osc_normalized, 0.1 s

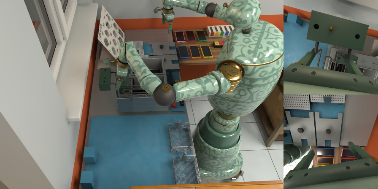R 588 -340 193, 0 0 -100, 70 -71 0, 110. L 562 371 297, 27 15 -95, 50 -87 0, 88. Base. Camera 20 1121 1226, 31 -59 -75, -89 -46 -1

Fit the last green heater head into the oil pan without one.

[0.000, 0.000, 0.000, 0.000, 0.000, 0.000, -1.00, 0.029, -0.140, 0.014, 0.000, 0.000, 0.000, -0.40, 0.000, 0.000, 0.000]
